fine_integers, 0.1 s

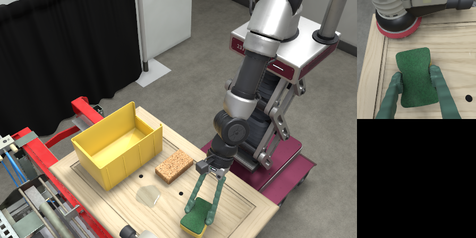R 708 259 64, 51 12 -85, 23 -97 0, 47. Camera 1069 549 921, -48 -49 -73, -72 70 0
70768,25911,6411,-29413,-3501,-8358,4657

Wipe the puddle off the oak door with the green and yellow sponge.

72126,22437,7270,-29746,-2413,-8418,4463
